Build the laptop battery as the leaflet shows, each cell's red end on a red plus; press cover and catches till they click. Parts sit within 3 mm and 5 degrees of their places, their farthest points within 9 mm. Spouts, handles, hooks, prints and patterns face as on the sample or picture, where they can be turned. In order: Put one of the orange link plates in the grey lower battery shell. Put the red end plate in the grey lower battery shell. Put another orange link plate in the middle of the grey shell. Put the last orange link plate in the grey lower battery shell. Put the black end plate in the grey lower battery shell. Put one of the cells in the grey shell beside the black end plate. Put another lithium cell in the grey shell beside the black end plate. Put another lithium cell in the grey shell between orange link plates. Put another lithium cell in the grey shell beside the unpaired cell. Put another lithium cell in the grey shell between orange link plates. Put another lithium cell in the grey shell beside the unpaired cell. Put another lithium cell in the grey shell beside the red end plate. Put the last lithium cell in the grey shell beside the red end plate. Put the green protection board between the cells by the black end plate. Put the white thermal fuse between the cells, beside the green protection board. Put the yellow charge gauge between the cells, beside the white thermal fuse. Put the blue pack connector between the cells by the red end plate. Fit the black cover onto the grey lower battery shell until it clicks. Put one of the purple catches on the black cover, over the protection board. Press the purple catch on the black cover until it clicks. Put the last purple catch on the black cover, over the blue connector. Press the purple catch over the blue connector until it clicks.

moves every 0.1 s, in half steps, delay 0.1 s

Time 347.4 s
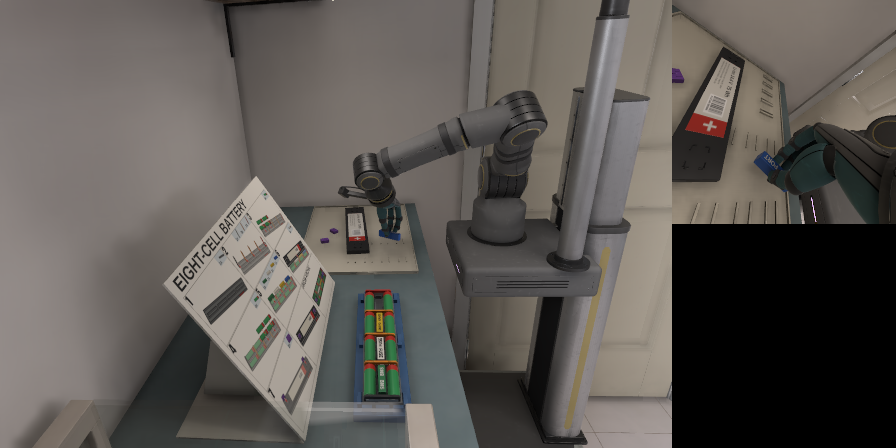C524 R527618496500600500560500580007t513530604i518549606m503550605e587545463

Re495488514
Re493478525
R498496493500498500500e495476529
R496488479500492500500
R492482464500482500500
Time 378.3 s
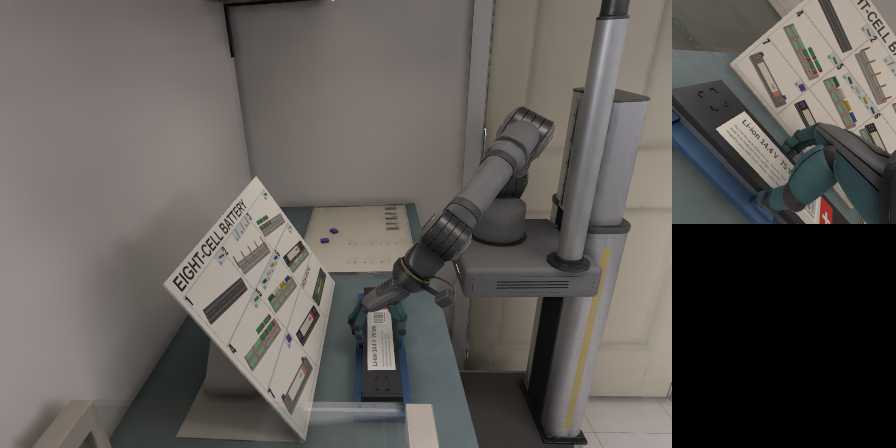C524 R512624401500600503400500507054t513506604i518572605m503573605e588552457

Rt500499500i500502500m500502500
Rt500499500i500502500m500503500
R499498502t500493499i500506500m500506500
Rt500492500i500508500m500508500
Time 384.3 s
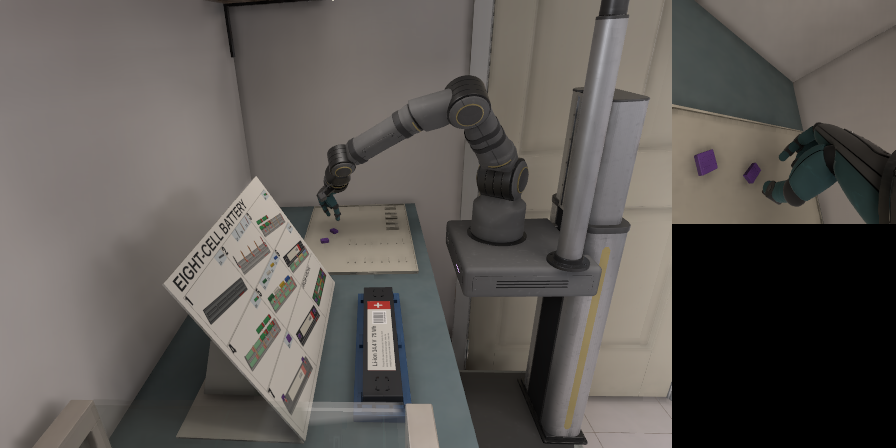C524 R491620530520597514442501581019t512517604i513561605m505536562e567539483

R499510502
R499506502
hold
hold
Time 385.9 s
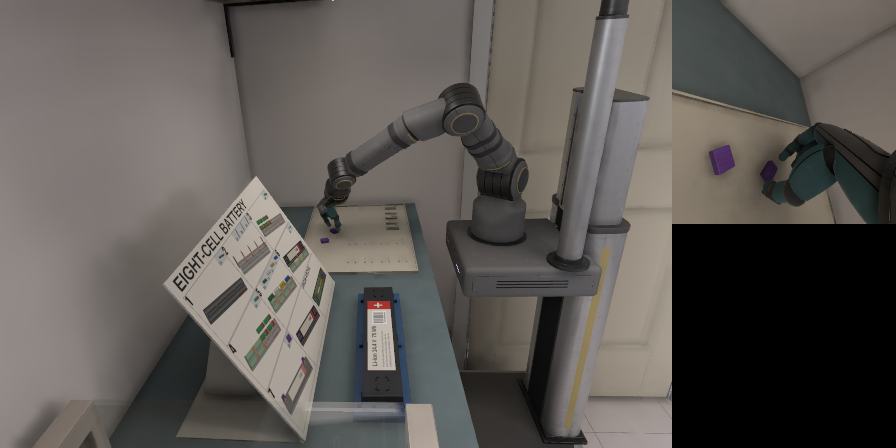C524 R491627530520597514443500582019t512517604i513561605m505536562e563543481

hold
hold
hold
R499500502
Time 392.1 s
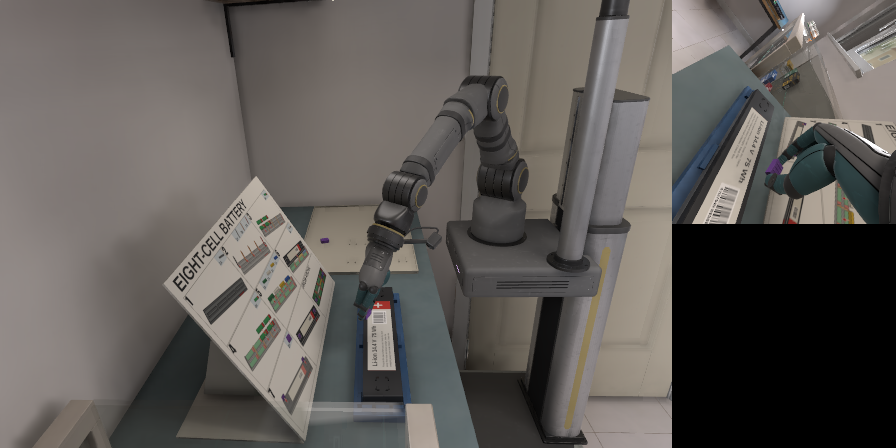C524 R507612403476597509460498408009t514525605i513555606m505538554e573538480

R511500403500456500500t500509498i501490498
R512502398500460500500t500508498i501491498
R512504404498472499500t500507498i501492498
R511508416497482500500t500508498i501491498m500500501
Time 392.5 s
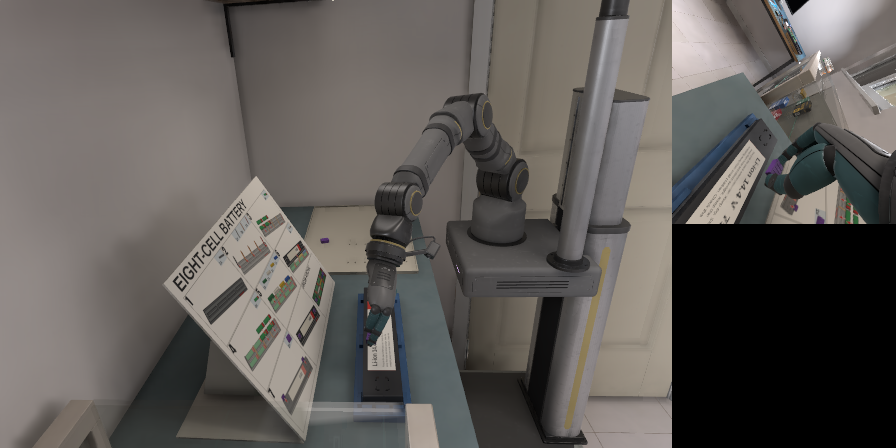C524 R508612386475597502485499401009t513525605i512555606m505538553e564547474

R508514440t500507498i501492498
R506520462i501493498
R502524481m500499502
R502524491
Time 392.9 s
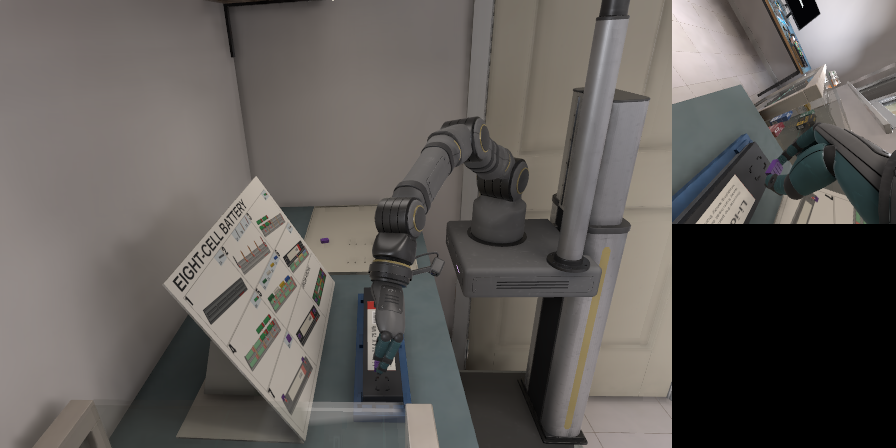C524 R510614375475597500492498400009t513524605i512554606m505538554e562556467

R498520499
R499518502
hold
R500506503
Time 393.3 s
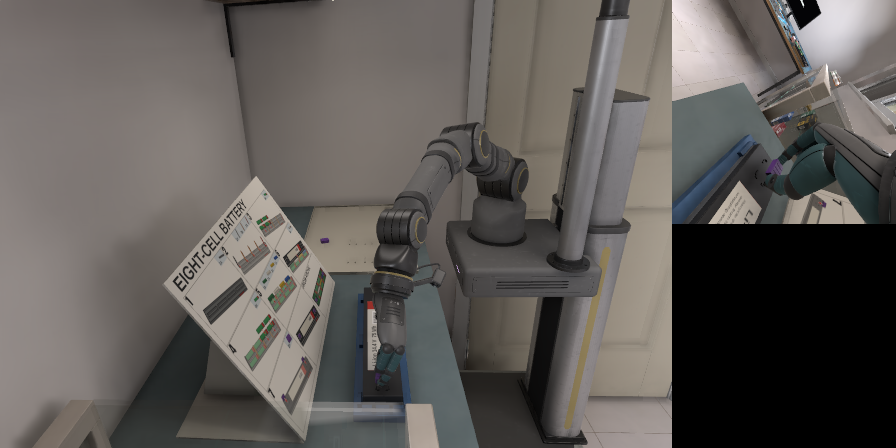C524 R510618373475597499492497400008t513525605i512555606m505537555e562558466

hold
hold
hold
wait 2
R499500502504496501500
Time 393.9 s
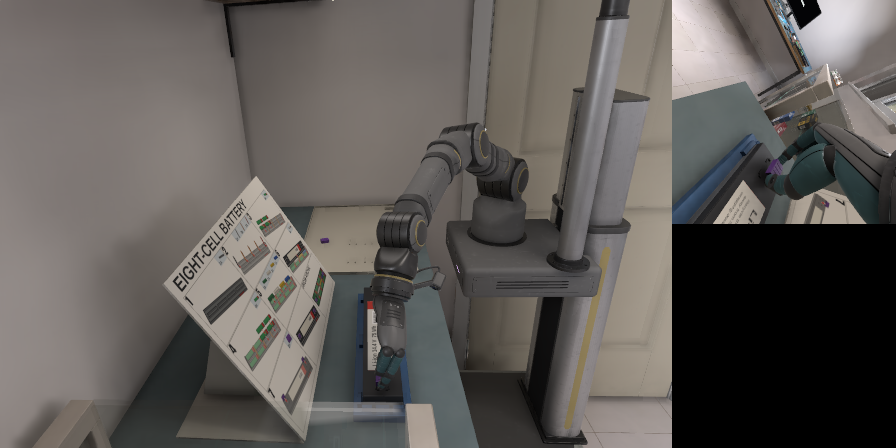C524 R510619373475597499492497400008t513525605i512555606m505537555e562558466

R502502501507492500500
R502504501
R502504501504496501500
R500506503
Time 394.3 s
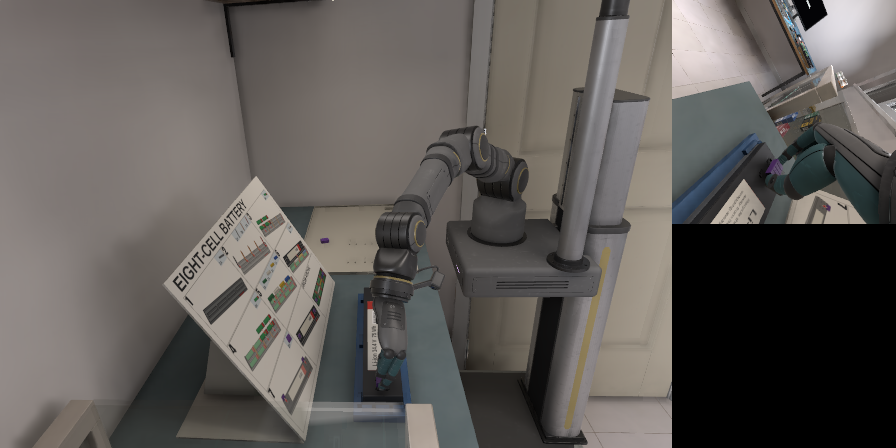C524 R510619373474597501496500400008t513525605i512555606m505537555e561560465

R499506502
R499504502
hold
hold
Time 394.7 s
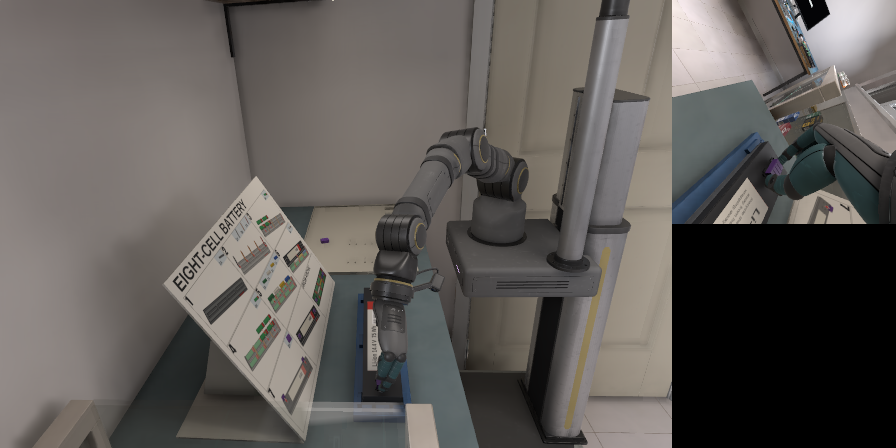C524 R510620373474597502496501400009t513524605i512554606m505537555e561560465

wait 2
Rt500505499i501494499
R499502502t500502500i500498500
Rt500499500i500501500
Rt500499500i500501500
Rt500498500i500502500
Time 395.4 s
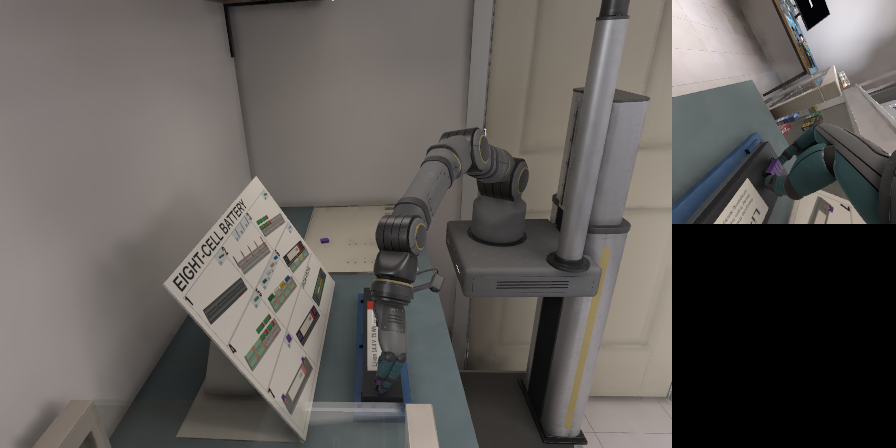C524 R510621373474597502496501400010t513523605i512555606m505537555e561560465

Rt500498500i500503500
Rt500495500i500507500m500500501
Rt500495500i500508500m500500502
Rt500497500i500508500m500501503
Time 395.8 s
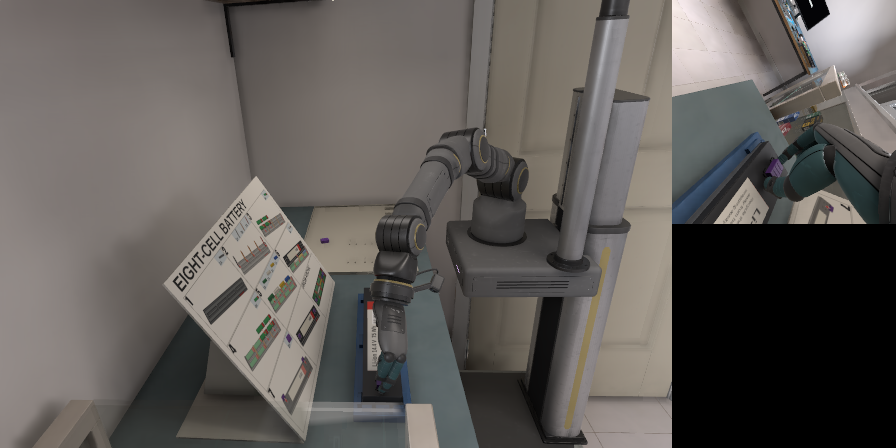C524 R510621373474597502496501400013t513521605i513556606m505537556e561560465

Ri500507499m500500505
hold
Ri500499500m500499504
R500496503m500500502
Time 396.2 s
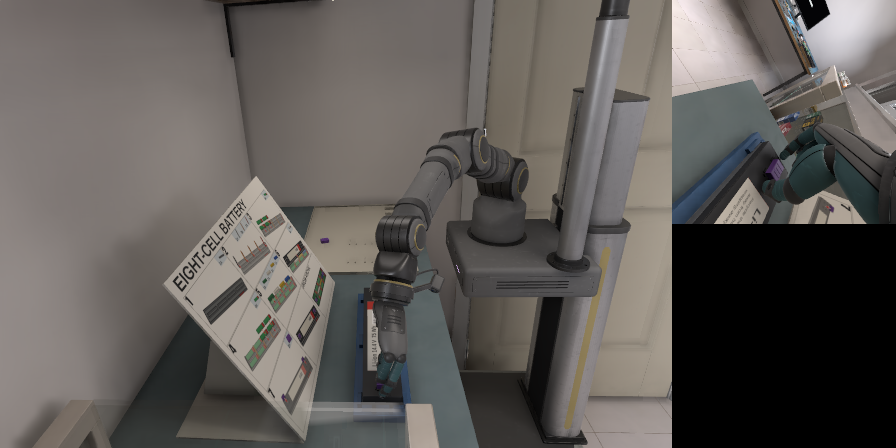C524 R510621373474597502496501400020t513517605i513564605m505537560e561561464

R500490503i500497500
R500484503t500500499i500498500
R500478503
R500480507
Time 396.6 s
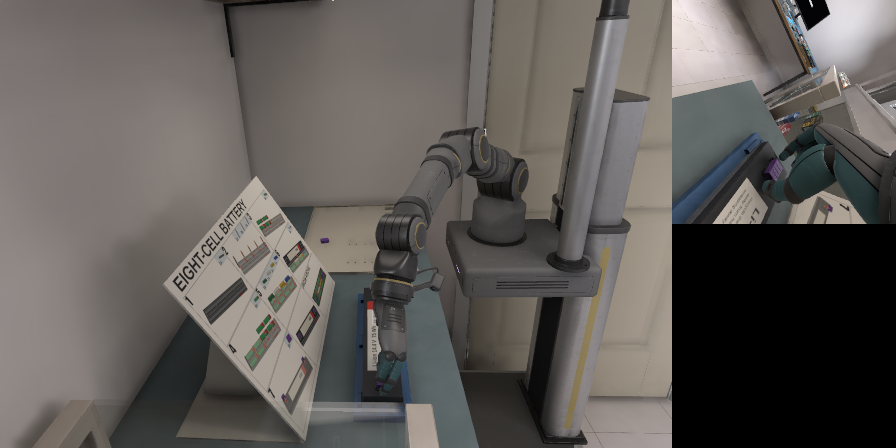C524 R510620373474597502496501400019t513518605i513562605m505537562e561560465

R499484514
R500490523
R501494528t500500501
R501500528
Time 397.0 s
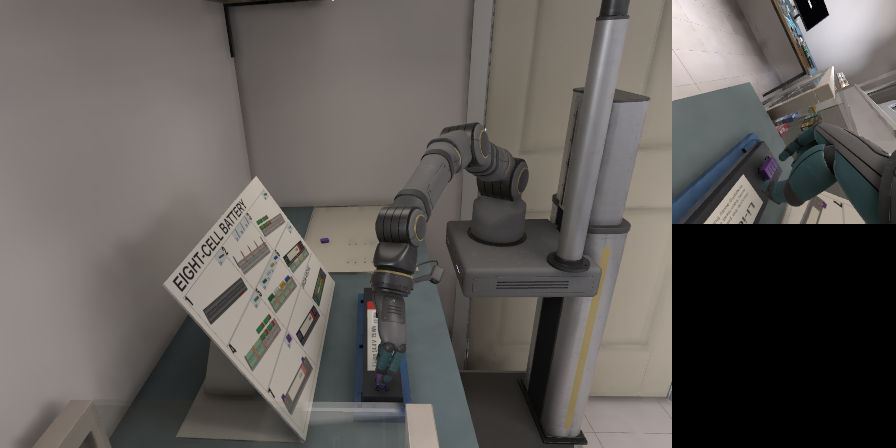C524 R510617375474596502496501400019t513518604i513562605m505537562e562558466

R501504526
R500508517
R500510510
R499512504
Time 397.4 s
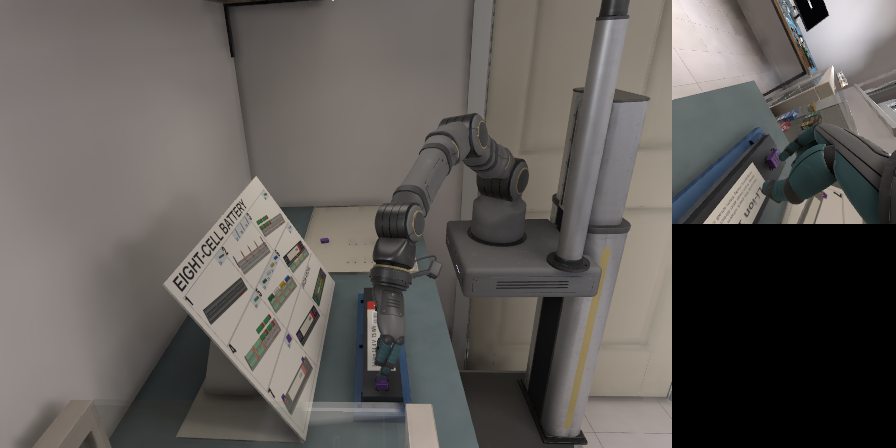C524 R511618379474597502496501400019t513517605i513562605m505537562e562554469

R498514503
R496520505
R496526505
R496528505
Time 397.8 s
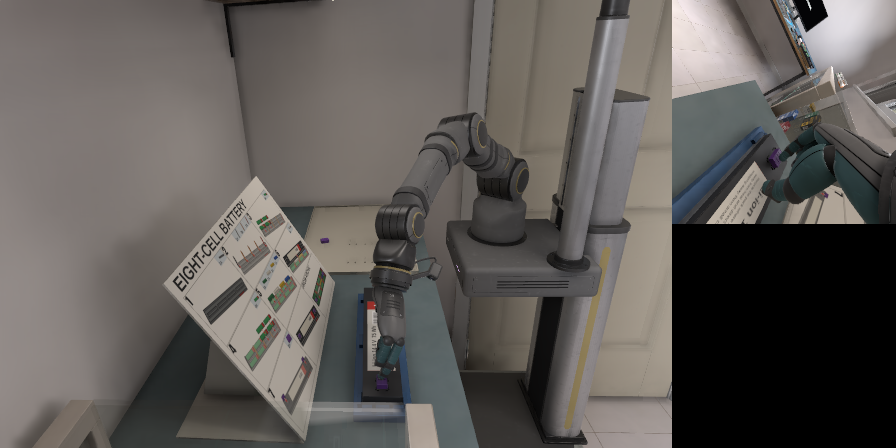C524 R511618379474596501496500400019t513518605i512561605m506537562e561554469

R495528506i501500501
R495528506
hold
R495522506
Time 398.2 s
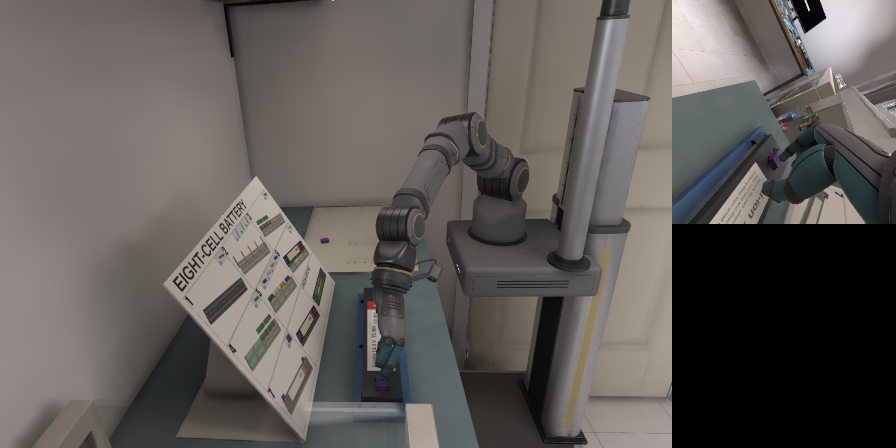C524 R511619379473596500496498400019t513518605i512561605m506537562e561554470

R496516505i502500501
R498506506
R499498504i502500501
R499492504
